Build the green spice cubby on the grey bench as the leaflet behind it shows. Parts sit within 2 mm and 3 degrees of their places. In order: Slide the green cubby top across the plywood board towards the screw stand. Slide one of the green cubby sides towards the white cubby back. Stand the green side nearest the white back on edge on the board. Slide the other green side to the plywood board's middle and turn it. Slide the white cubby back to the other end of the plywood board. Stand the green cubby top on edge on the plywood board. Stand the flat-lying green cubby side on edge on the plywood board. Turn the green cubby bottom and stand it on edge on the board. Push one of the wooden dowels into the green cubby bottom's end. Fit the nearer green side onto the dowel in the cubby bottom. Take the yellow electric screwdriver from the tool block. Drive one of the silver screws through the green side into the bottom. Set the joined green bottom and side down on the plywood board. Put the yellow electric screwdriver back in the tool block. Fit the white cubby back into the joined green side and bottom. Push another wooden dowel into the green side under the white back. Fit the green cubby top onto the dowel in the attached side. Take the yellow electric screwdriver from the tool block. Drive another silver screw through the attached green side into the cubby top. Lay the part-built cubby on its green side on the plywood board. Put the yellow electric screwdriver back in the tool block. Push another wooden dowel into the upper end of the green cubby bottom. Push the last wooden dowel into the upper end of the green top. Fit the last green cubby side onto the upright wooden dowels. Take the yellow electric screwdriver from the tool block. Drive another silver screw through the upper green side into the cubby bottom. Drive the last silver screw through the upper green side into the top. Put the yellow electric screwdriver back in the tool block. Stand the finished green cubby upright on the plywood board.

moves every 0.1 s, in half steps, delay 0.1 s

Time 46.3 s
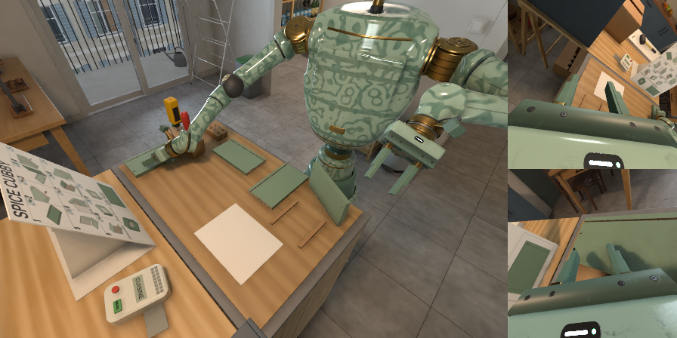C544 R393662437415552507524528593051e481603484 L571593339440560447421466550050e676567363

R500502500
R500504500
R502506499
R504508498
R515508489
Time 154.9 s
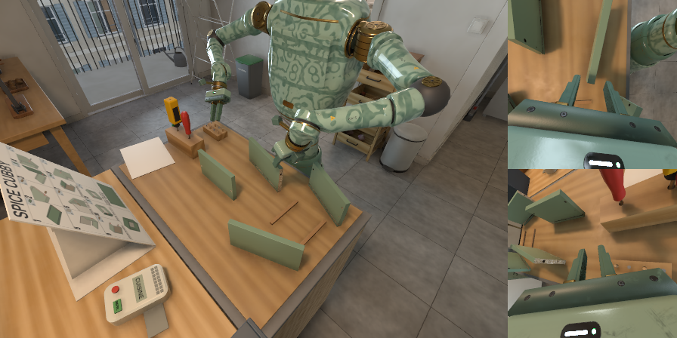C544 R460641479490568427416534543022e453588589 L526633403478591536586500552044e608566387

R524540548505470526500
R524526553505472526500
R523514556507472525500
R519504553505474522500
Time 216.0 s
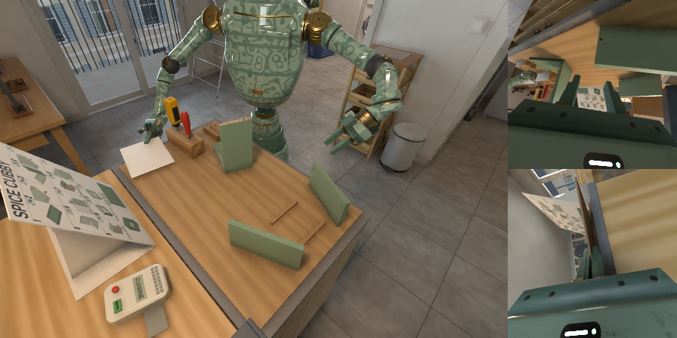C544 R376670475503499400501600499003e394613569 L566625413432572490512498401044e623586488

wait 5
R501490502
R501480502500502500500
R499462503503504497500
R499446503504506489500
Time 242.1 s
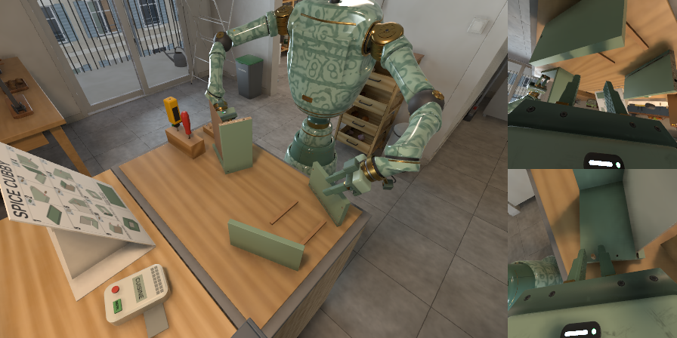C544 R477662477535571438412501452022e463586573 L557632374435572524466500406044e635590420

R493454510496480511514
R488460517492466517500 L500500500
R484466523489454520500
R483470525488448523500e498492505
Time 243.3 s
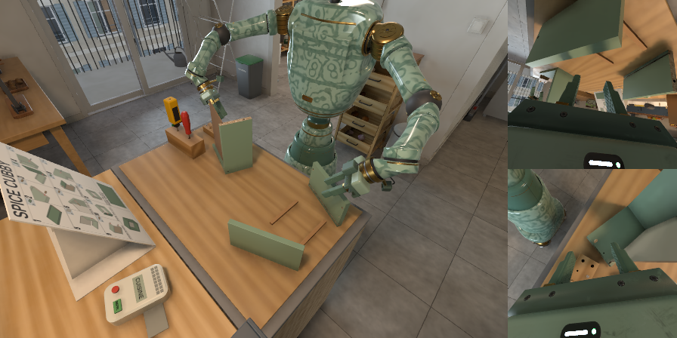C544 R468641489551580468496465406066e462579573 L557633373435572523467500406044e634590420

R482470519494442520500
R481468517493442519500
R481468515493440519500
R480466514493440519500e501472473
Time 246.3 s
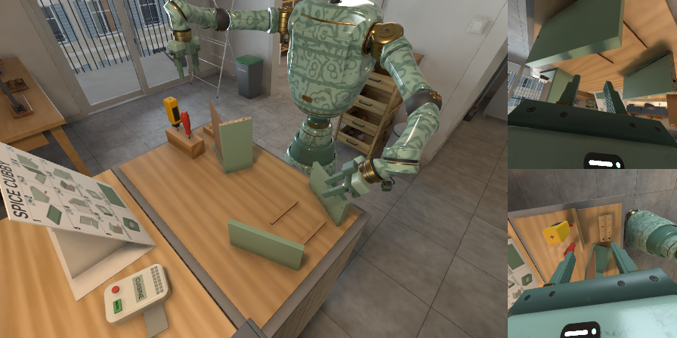C544 R437596492500600501563499577066e464560556 L556633373435572523467500406044e634590420

B509507498
B512509498
B515511497
B517512496
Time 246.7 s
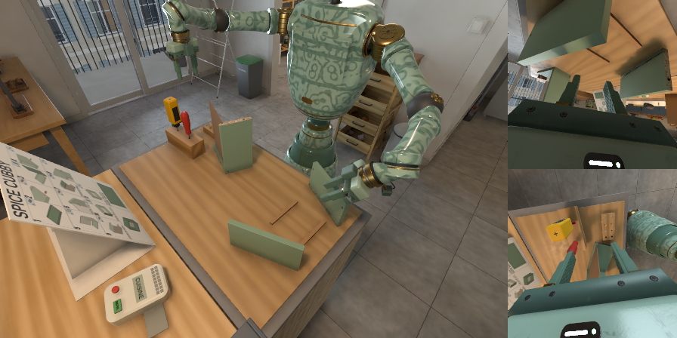C544 R436596488500600501564499577066e463560552 L555633368435572523466500406044e632590416

B519513496
B521515496
B522517495
B523517495
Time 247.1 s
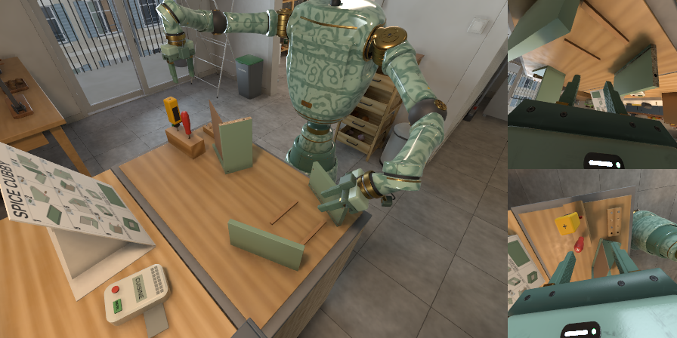C544 R434596480500600501565499576066e462560544 L551633359435572524465500406044e629590406

B525518495
B526518495
B525518494
B524518495
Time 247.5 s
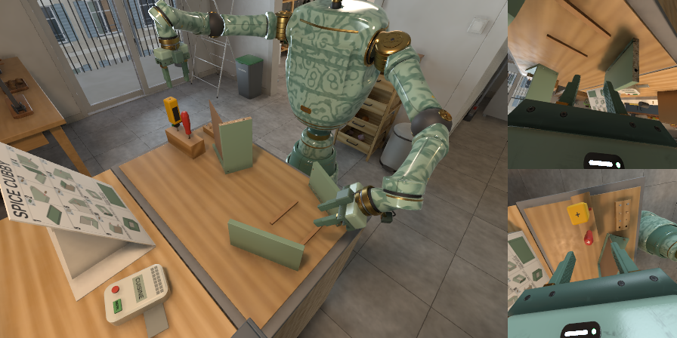C544 R431596470500600501566499575066e460560534 L546633347436572525463500407044e625590393

B524517495
B523517496
B521516496
B519514496
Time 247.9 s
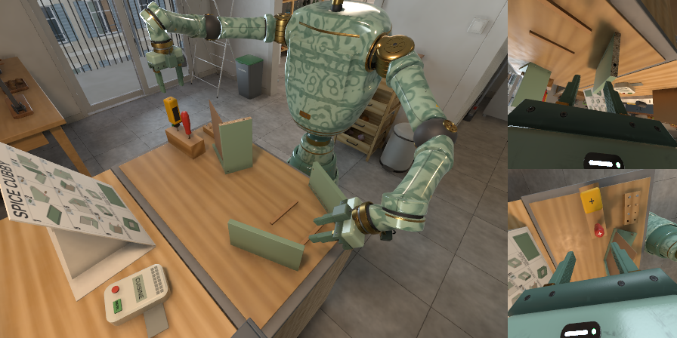C544 R428596460500600501567499574066e458560523 L541633335436572526462500407044e621590380

B517512496
B515510497
B512509497
B509507498
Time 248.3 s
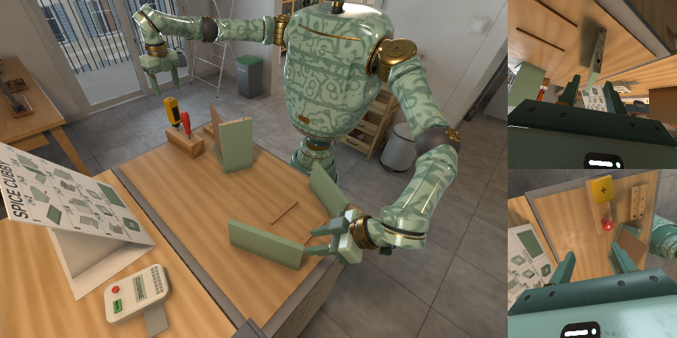C544 R426596453500600501568499573066e456560516 L538633327436572527461500408044e618590370

B506504499
R502498504 B503502500
hold
hold
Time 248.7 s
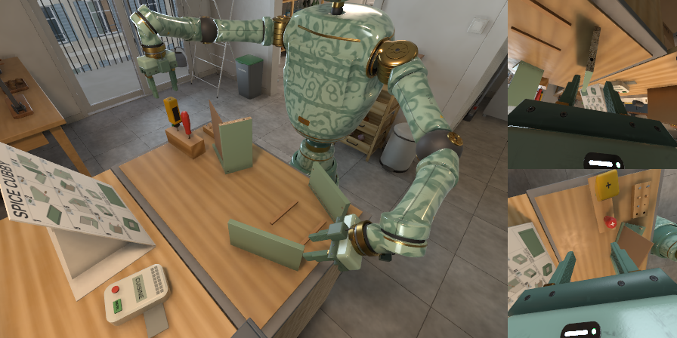C544 R425596451500600501568499573066e455560513 L537633325436572527461500408044e617590367

hold
hold
hold
L495510504
L489524509
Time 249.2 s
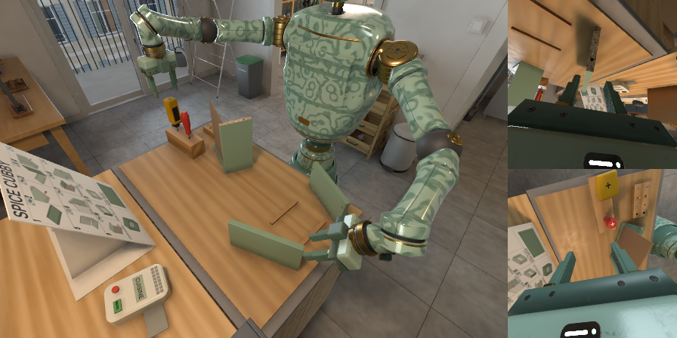C544 R425596451500600501568499573066e456560513 L537633325436572527461500408044e617590367

L479544516501498502500
L472558521
L469564523501498502500
L468558521
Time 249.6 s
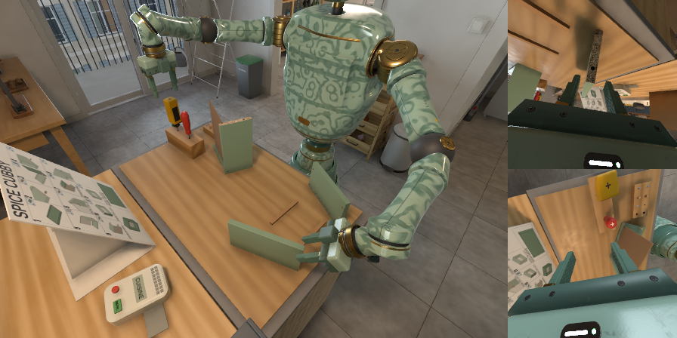C544 R425596451500600501568499573066e456560513 L533642328435572527462500408044e614595368

L471546518
L475534513
L482520508
L489510505
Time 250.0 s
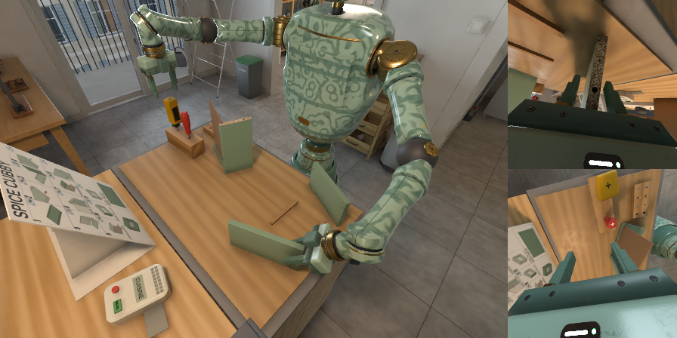C544 R425596451500600501568499573066e456560513 L526652331435571527462500407044e609600371

hold
hold
L502498499501500502460
L500500500501500502460
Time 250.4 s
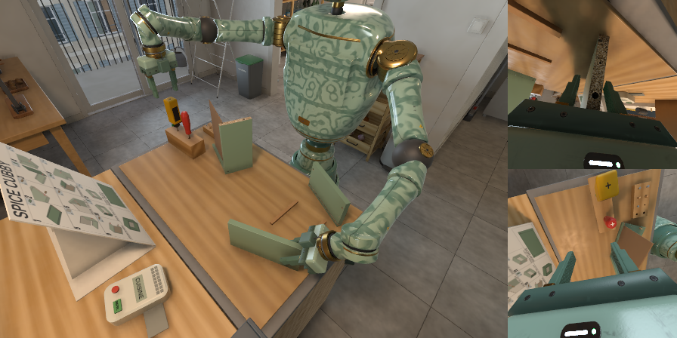C544 R425596451500600501568499573066e456560513 L525654332435571527462500407044e607600371

L501500502500500500461
hold
hold
hold
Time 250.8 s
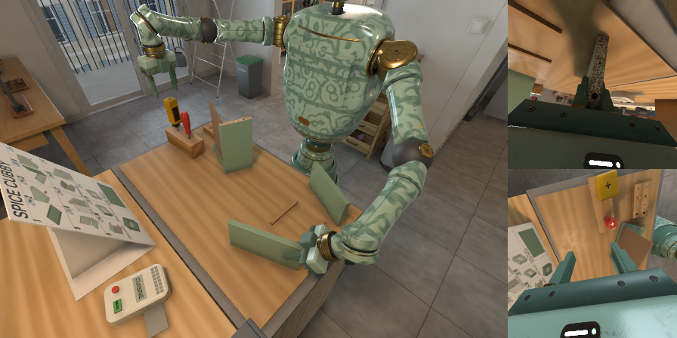C544 R425596451500600501568499573066e456560513 L525654332434571527462500407016e607600371

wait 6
R499510503 L500490500
R500524504 L500478500
R499530507497500499500 L500454500
R501526506 L501438502
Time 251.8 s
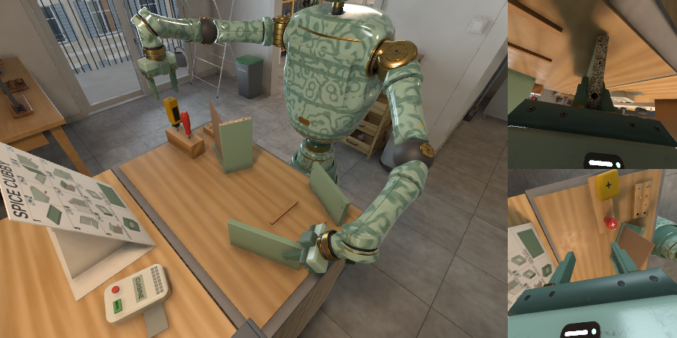C544 R425598451500600501568499573066e455562513 L525652332435571526462500407016e608600371

R502516504 L501438502
L500452500
R501500502 L500474500
hold
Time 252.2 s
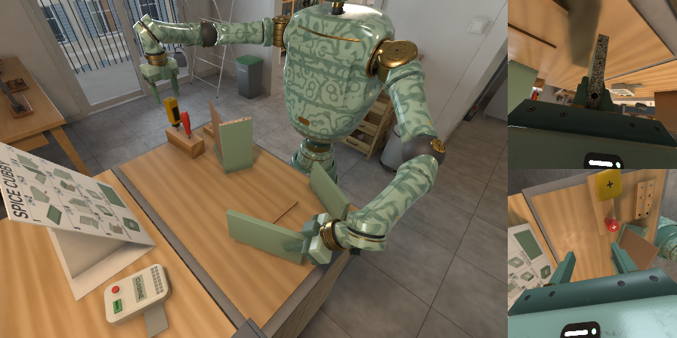C544 R425602452501600500568500573066e455564515 L525641332435572526462500407016e611596369

R501498502500502500500
hold
hold
R501500502
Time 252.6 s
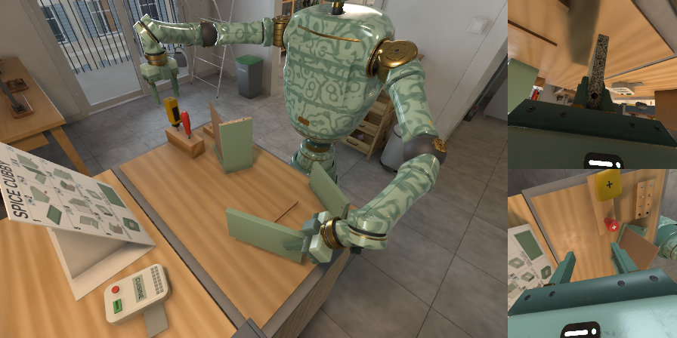C544 R425602452501600500569500573066e455564515 L525640332435571527462500407016e611595369

L501496502 B497494501
L501496502500500504500 B493484504
B488473506
B484465508
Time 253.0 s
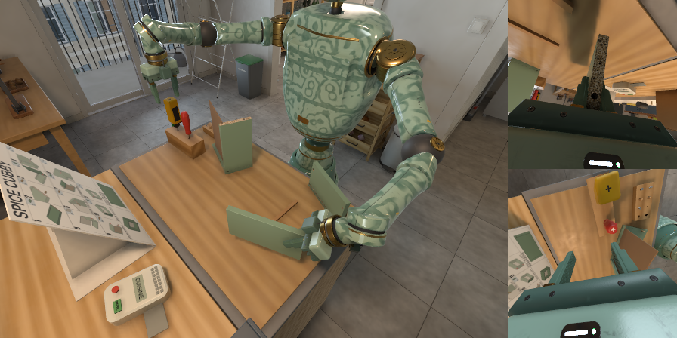C544 R424602454501600500568500573066e454564517 L525640335434570526463500407016e611595372

L500496504500500500500 B481459509
B481457510
B481458510
B484464509
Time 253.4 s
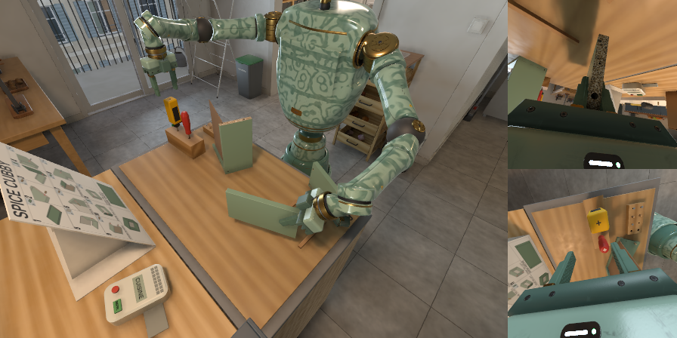C544 R419602469501600500566500575066e448564531 L523640352434571524465500406016e609596390

B487472506
B491482504
B496492502
hold
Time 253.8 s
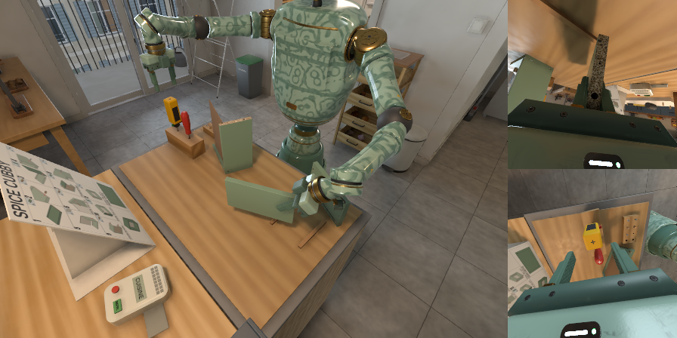C544 R416602478501600499565500576066e443564542 L522640363433571523467499406016e607596403

hold
hold
hold
hold
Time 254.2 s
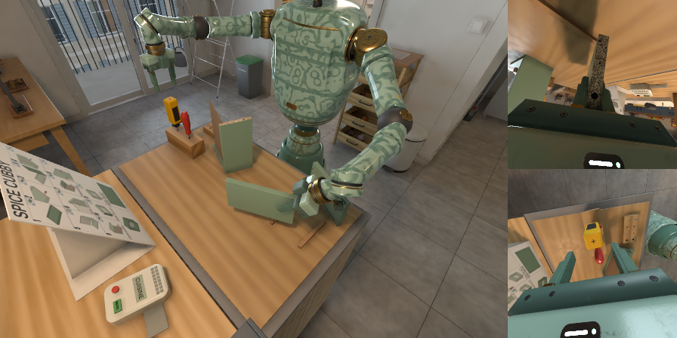C544 R416602477501600500565500576066e443564542 L522640362433571523467500406016e607596404

hold
L501496502
L494486511500502504500
L484472523497504508500
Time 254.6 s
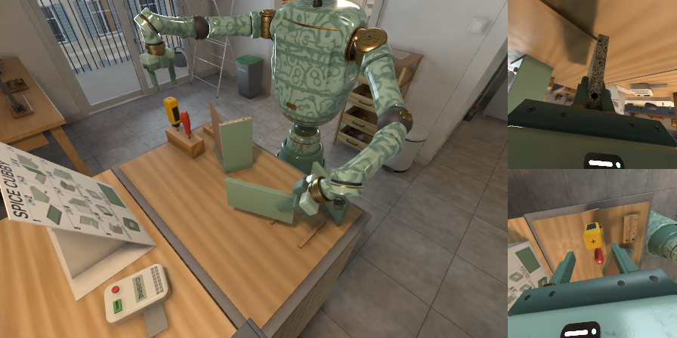C544 R416602477501600500565500576066e443564542 L522640363433571523467500406016e607596404

L469452543492510512500
L458436558490512516500
L452426570489514518500
L452422574489516518500
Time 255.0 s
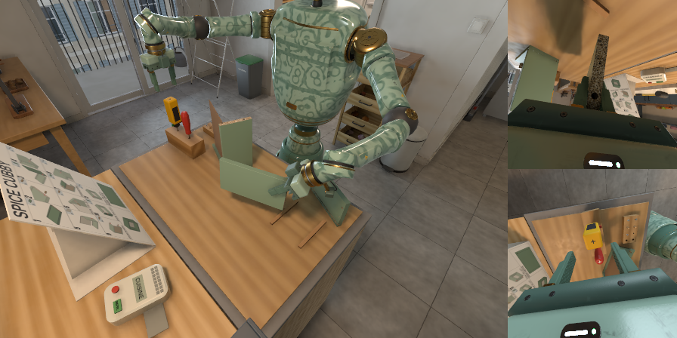C544 R416602477501600500565500576066e443564542 L515629372429567523461491408016e611595404

L452422579487516519500
L453424580483516521500
L456426583480516520500
L459426584480516518500
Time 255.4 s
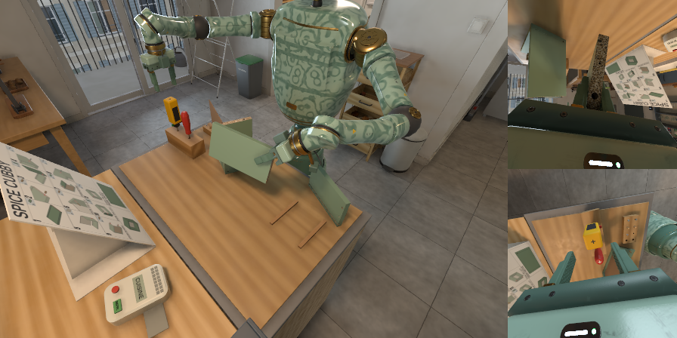C544 R416602477501600500565500576066e443564542 L505614389424560524453474415016e612594404

L461428588477514517500
L463430589475514518500
L467434592474516516500
L468436594472516515500
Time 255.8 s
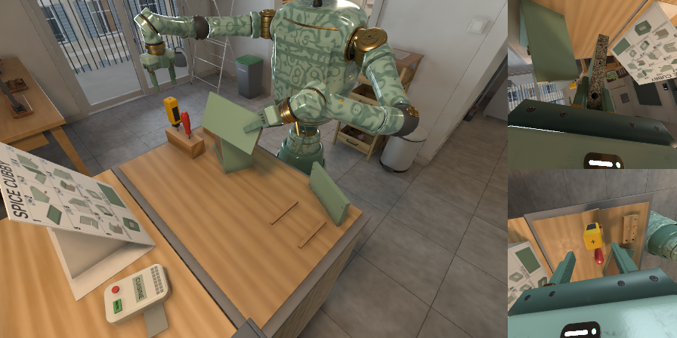C544 R416602477501600500565500576066e443564542 L497600407420555522449454427016e610593403

L471442596467516515500
L473446600465516514500
L475452601461516511500
L477458605456518509500
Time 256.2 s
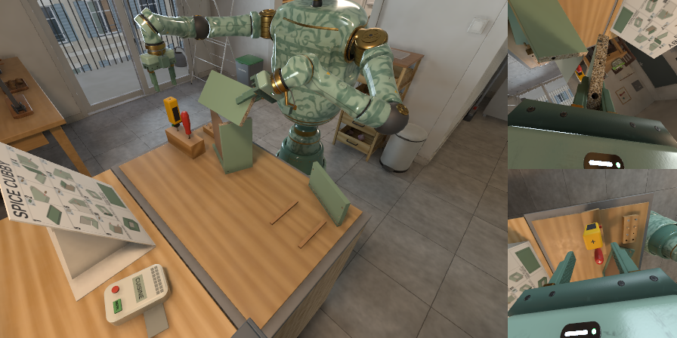C544 R416602477501600500565500576066e443564542 L491588428417553517447434447016e601590402

L478466607453520508500
L479474604450520505500
L482484600446520502500
L482492596445522499500
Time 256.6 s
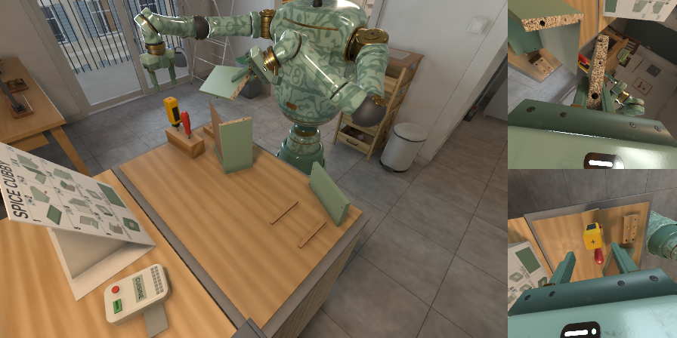C544 R416602477501600500565500576066e443564542 L486582450417555507445419483016e584585403

L482504587446522496500
L482512581444522492500
L481522570445522490500
L480528562446524487500
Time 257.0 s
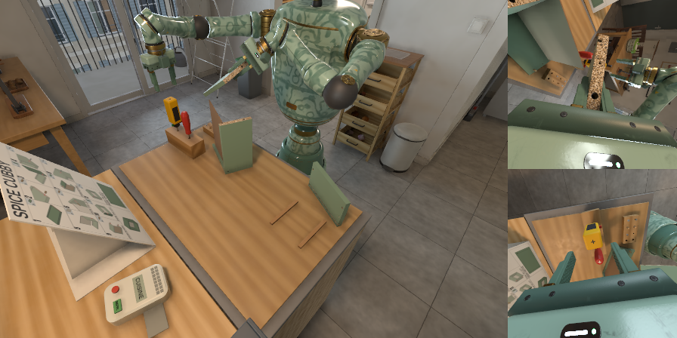C544 R416602477501600500565500576066e443564542 L482585467420560495441423526016e564574409

L478536554448526486500
L476540548449526484500
L472546539451526483500
L469550534450528481500
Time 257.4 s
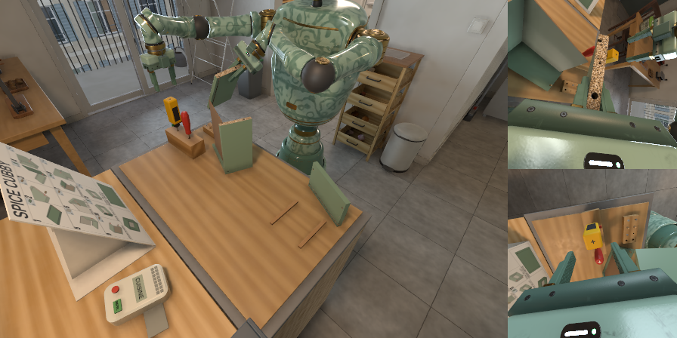C544 R416602477501600500565500576066e443564542 L476593478426565484442449563016e549567420

L466554526452530480500
L463556521453530477500
L464556516458528480500e466514551
L468550512465526481500e473518543
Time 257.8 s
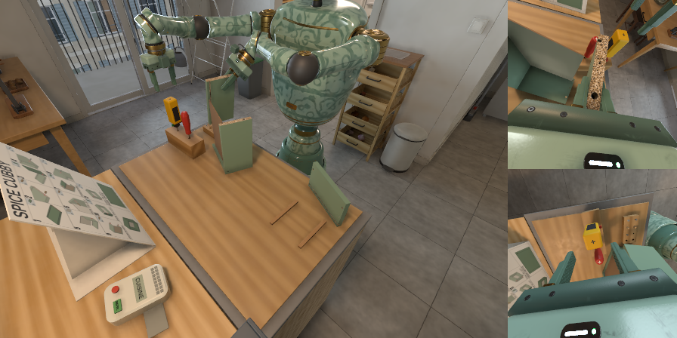C544 R416602477501600500565500576066e443564542 L468605483432569475453485587016e539566431

L478532505479518488500e484514527
L489516500489510494500e491506515
Le495502509
hold
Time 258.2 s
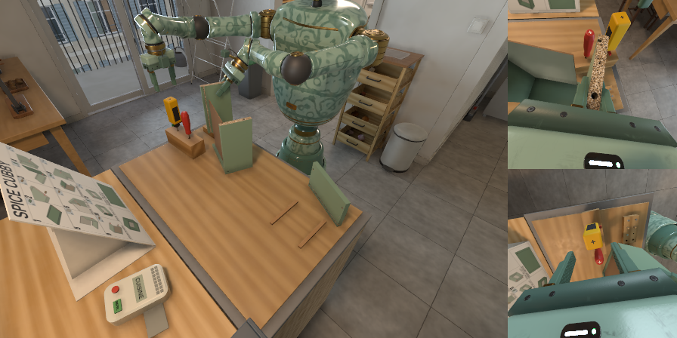C544 R416602477501600500565500576066e443564542 L464612484435571472462502593016e536568437

L501496502500500500500
hold
hold
L503500497498498501500
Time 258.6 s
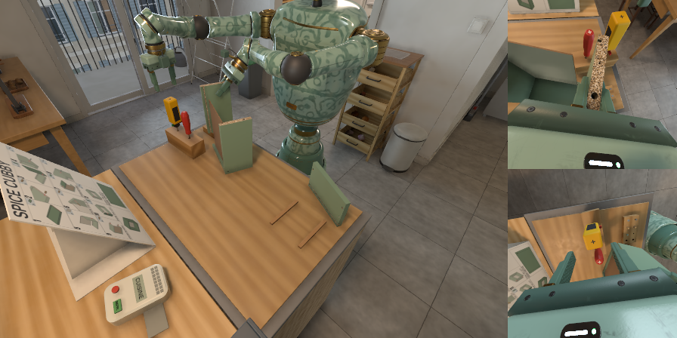C544 R416602477501600500565500576066e443564542 L464612485435571472462502593016e536568438

L506504495
L509508491
L512510488
L513512485497498499500
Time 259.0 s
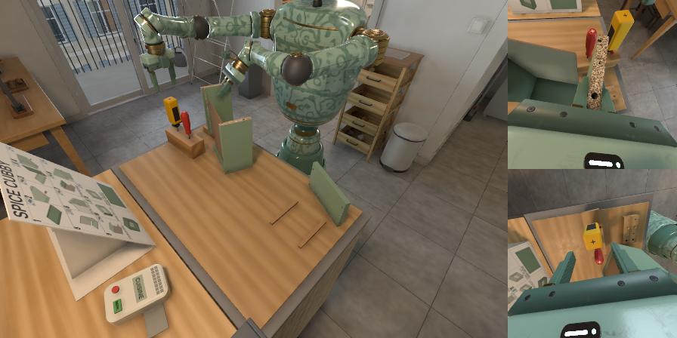C544 R416602477501600500565500576066e443564542 L465614483435570471461503592016e536569437

L516512486
L513510490
L509508491
L506504495
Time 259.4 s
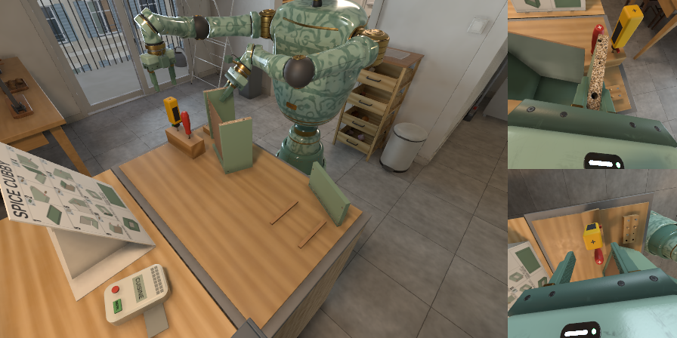C544 R416602477501600500565500576066e443564542 L467616480436570469461504592016e537570435

L504500498
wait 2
L502498499
hold
L501498497
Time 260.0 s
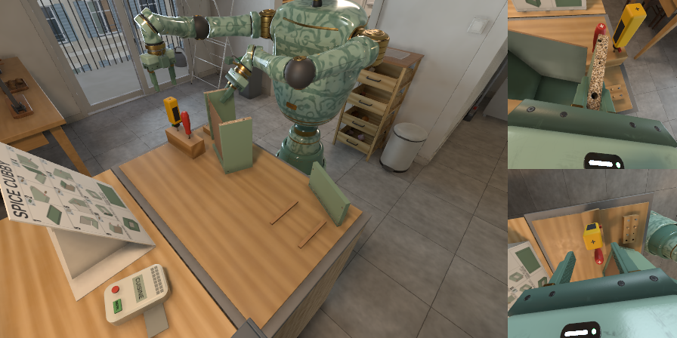C544 R416602477501600500565500576066e443564542 L468617480436570469461504592016e538570434

L501498497501502502500
L503498497
L505498496
L503498497498500501500
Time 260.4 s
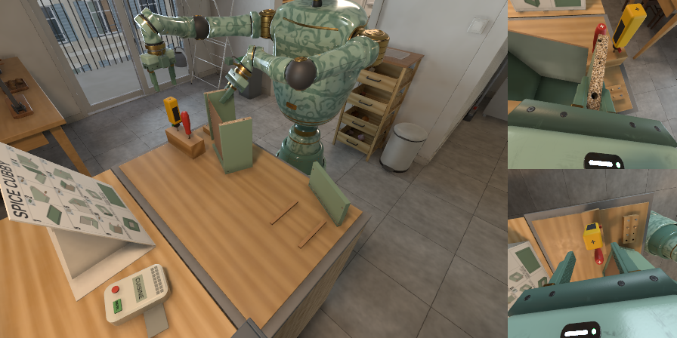C544 R416602477501600500565500576066e443564542 L468617479435570470461503592016e539571433

L503498497
L502498495
L504498494
L504498494503500501500
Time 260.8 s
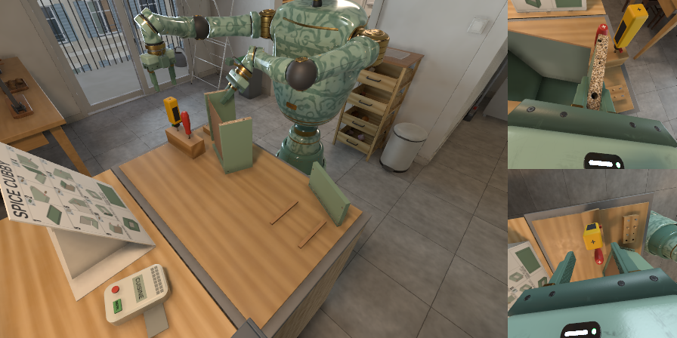C544 R416602477501600500565500576066e443564542 L468617478435570470462504592016e539571432

L504498494503500503500
L504498494503500503500
L505498496
L503498497501500502500
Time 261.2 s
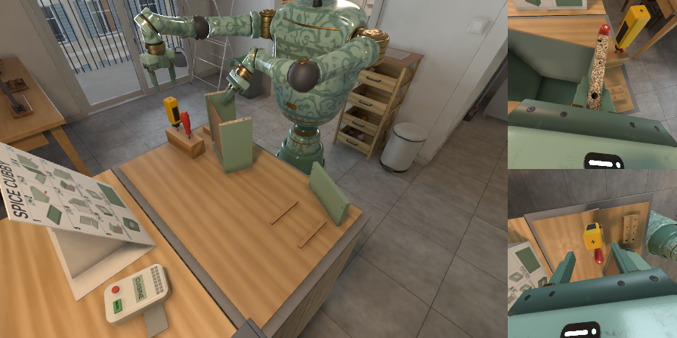C544 R416602477501600500565500576066e443564542 L469617476435570472461501592016e541571430

L503500497503500501500
hold
L502502499501500502500
L503504501
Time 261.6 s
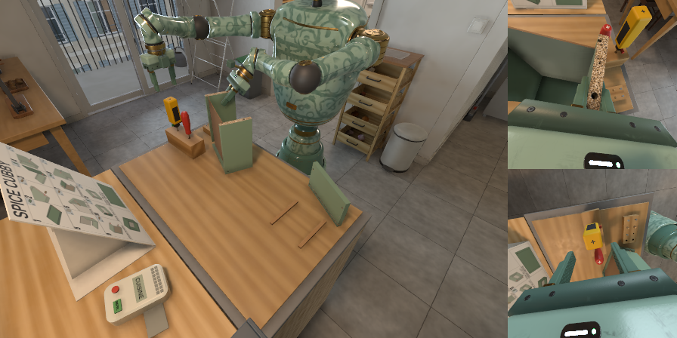C544 R416602477501600500565500576066e443564542 L469618476434570473462500592016e542572429

L501506502
L501506502
L501506502
L502504499
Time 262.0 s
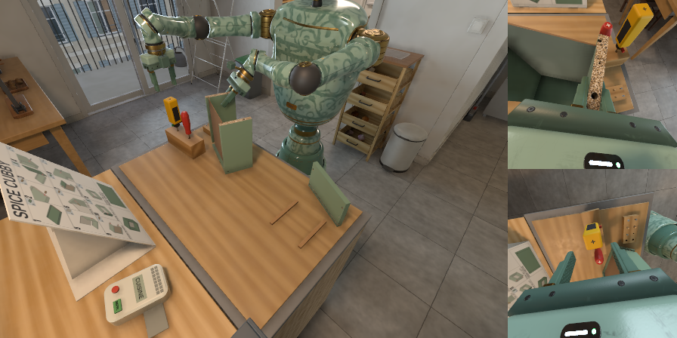C544 R416602477501600500565500576066e443564542 L469619476434570473462499592016e542573429

hold
L500502500
hold
hold
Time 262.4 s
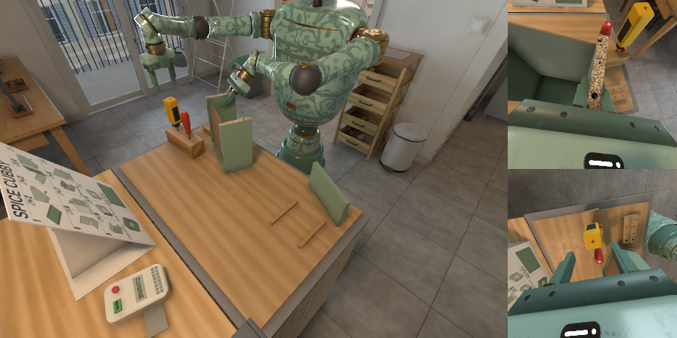C544 R416602477501600500565500576066e443564542 L469619476434570473461499592016e542573429

hold
L500504500
L500508500
L500512500
L500518500
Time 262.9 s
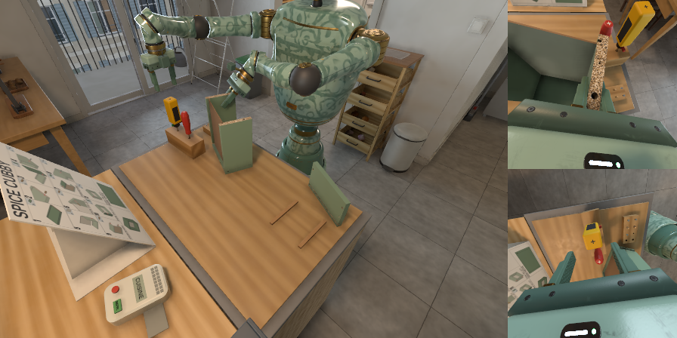C544 R416602477501600500565500576066e443564542 L469620476434570473461499592016e542573429

L500524500
L500528500
L500530500
L500530500
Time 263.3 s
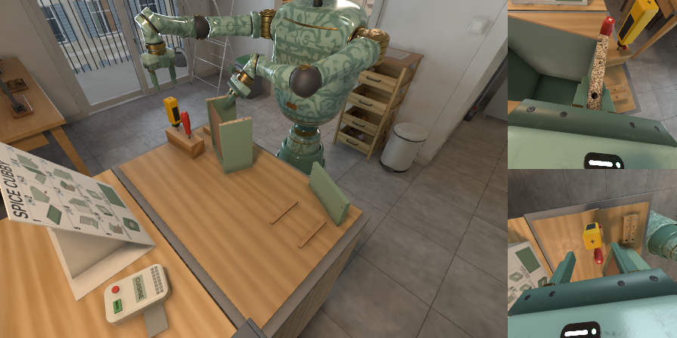C544 R416602477501600500565500576066e443564542 L469622476434570473461499592016e542575429

L500530500
L500528500
L500530500
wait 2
R497512499 L500526500
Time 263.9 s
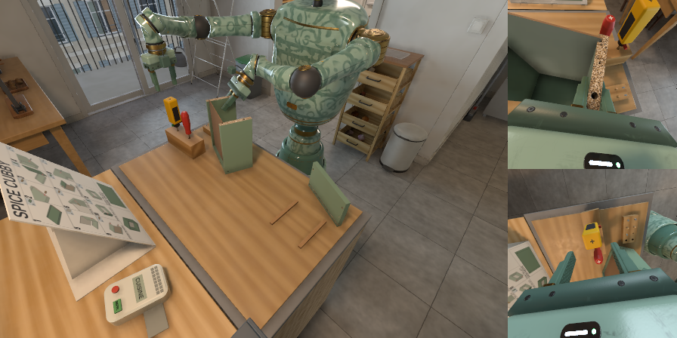C544 R417602477501600500565500576066e443564542 L469623476434570473461499592016e542575429

R497528499 L500520500
R497552499 L502508495503500501500
R499570498 L506494489508500503500
R502574499 L512476473516500506500
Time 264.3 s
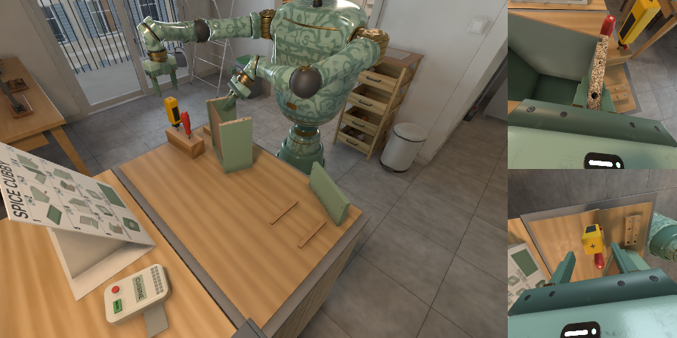C544 R416610477501600500565500576066e443568542 L470623475434570474462498592016e542575428

R504568498 L519460454525500511500
R504558498 L526452440533498514500
R504552498 L531452431535498515500
R502546499 L533458426535498515500
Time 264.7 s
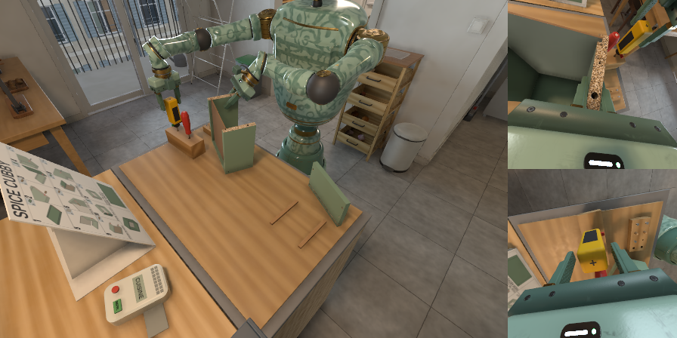C544 R416624477501600500565500576066e443576543 L474615466428568487463478590016e553574417

R502544499 L534464423535498515500
R502538499 L535470421535498515500e618520449
R500532500 L535476416535498515500e621522461
R500520500 L535484416535498515500e615518472
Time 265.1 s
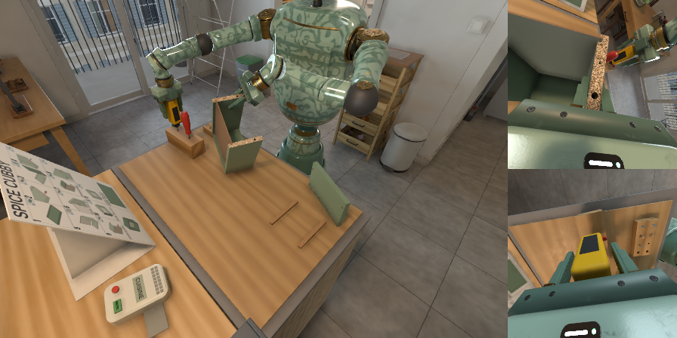C544 R417633477501600500565500576066e444581543 L480606451421561504467452581016e576576403

R500508500500500500460 L535490416534498513500e608512482
R501504502500500500460 L537498416534498513500
R500500500500500500460 L537504416534498513500
R500500500500500500460 L536512418534498511500
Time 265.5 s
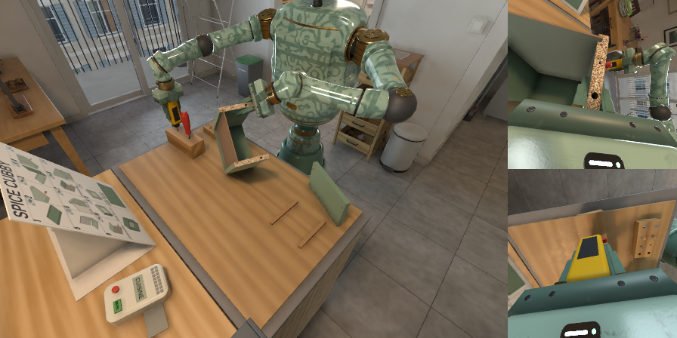C544 R417635477501600500565500576042e444583543 L488603434415549519475429566016e600579399

R500500500500500500490 L535518416535498510500e567512507
R500500500500500500490 L535526416536496512500e558548516
R500500500500500500490 L537532417534496513500e546576525
L536538420534496513500e533590534
